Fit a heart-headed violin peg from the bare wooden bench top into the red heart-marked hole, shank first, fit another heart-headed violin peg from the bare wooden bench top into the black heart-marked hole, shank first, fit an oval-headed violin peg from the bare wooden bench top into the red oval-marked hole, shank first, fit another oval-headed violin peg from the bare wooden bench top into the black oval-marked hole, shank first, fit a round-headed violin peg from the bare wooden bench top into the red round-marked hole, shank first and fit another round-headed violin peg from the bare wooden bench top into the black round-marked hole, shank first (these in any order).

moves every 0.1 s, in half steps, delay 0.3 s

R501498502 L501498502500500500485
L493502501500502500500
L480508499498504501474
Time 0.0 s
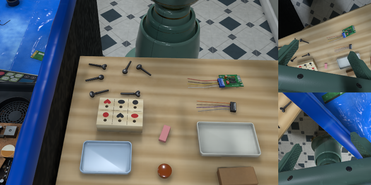C553 R457630456500600501418500557110e425576520 L549609420501600500582499443110e618571433

L459522496498514507500
R498500501 L435544493495526512480
L421560492493534517500
R500500500 L418568492493540519490
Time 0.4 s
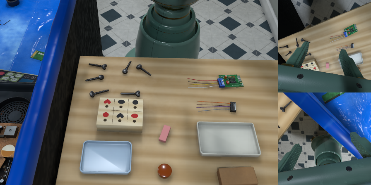C553 R457630456500600501418499557110e425576520 L546610420500600499581500441069e616571432

L418572492492542521500
L420572491492544521500
L420572491492544521500
L418574492493544522500
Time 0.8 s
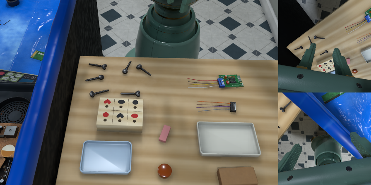C553 R457630456500600501418499557110e425576520 L529624418488599497562506422038e608578426

L420574491493542522500
L420576491490542522500
L421576492490544522500
L423576491491542524500
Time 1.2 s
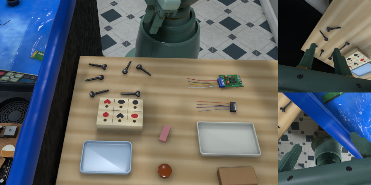C553 R457630456500600501418499557110e425576520 L511640416473596499532508406038e600590420

L424576490492540521500
L425574491493540519500
L438562493493532517500
L456544496495520512500
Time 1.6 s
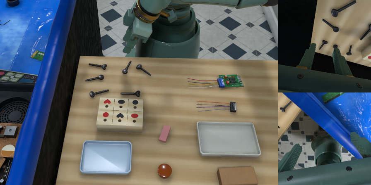C553 R457630456500600501418499557110e425576520 L494658414459591505499506400038e590605418

L473524497495510507500
L486512499495504504500
L494506500
hold
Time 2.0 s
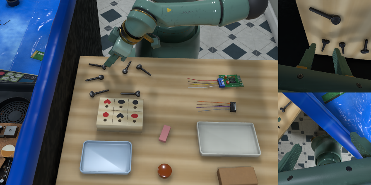C553 R457630456500600501418499557110e425576520 L482670413453587512478501402038e580617419

L500500500500500500500
L500498500
hold
L497502503
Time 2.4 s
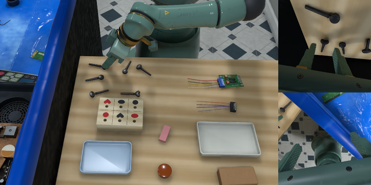C553 R457630456500600501418499557110e425576520 L481671413452587511477500403038e579618419

L491512505501502502500
L487520506
L486522505e486506502
L490520504
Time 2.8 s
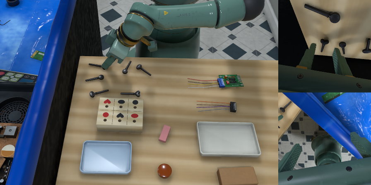C553 R457630456500600501418500557110e425576520 L480672413452587512477500403038e578618419

L493518504
L496514501
L496508501
hold
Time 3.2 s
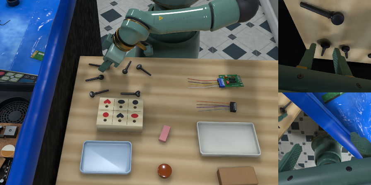C553 R457630456500600501418500557110e425576520 L477677414451586512476500403038e575621420

L500504503
L500504503500500500462
hold
hold
hold
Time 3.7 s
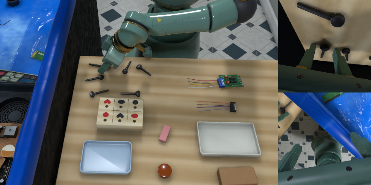C553 R457630456500600501418499557110e425576520 L477678414451586512476500403038e574621420

hold
hold
L502490499496502498500
L502476493490506495500
L505464482477520486500
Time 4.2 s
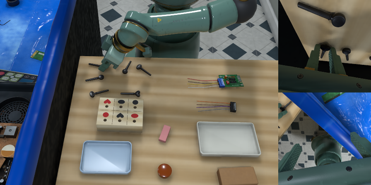C553 R457630456500600501418500557110e425576520 L477678414451586512476500403021e574621420

L509462474463532476500
L511464464455536473500
L512468460454536472500
L514468456454536472500
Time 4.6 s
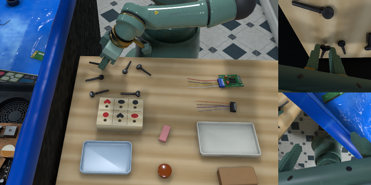C553 R457630456500600501418499557110e425576520 L478672410461592504462487408021e571615419

L516470454454538472500
L517472450454538472500
L516472446452538473500
L516470443453536474500
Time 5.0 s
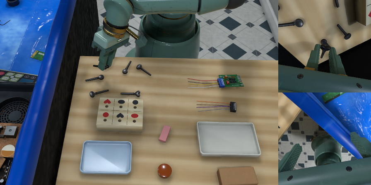C553 R457630456500600501418499557110e425576520 L480666402477596483437472427021e566609420

L519470443455536473500e500480500
L521472439454538472500e507482499
L520472435453538474500
L521472431453536474500
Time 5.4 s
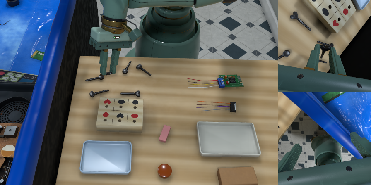C553 R457630456500600501418499557110e425576520 L484660390487588455414467460021e563604420

L523474429453536474500
L523478424455536473500
L525482422458534476500
L520494437469526482500
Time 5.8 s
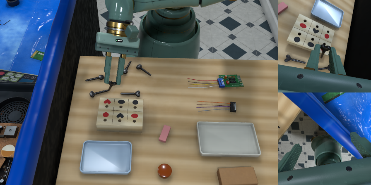C553 R457630456500600501418500557110e425576520 L488654375487571431402479497021e566602419

L514504456479518489500
L509506476488510495500
L505506490
hold
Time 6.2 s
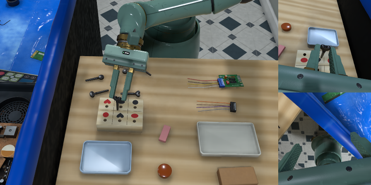C553 R457630456500600501418500557110e425576520 L493652360480553418403499522021e572603418

hold
hold
L501500502
hold
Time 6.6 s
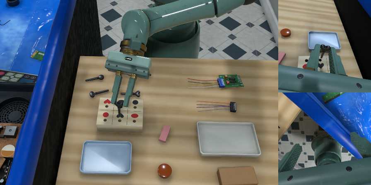C553 R457630456500600501418500557110e425576520 L493653357478550416403501525021e573604418

hold
L501498502
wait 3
L501504502
L500508500
L500510500
L500510500
L500510500
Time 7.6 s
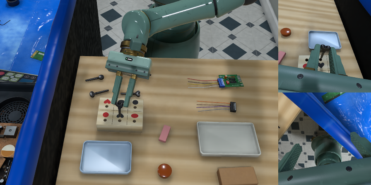C553 R457630456500600501418500557110e425576520 L494654357478550416403501525021e573604418

L500508500
L500508500
L501506502
L501504502
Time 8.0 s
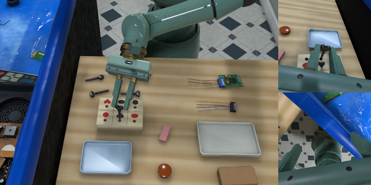C553 R457630456500600501418500557110e425576520 L493656357478550416403501525021e573606418

L501504502
L498504501
L500502500
L501502502
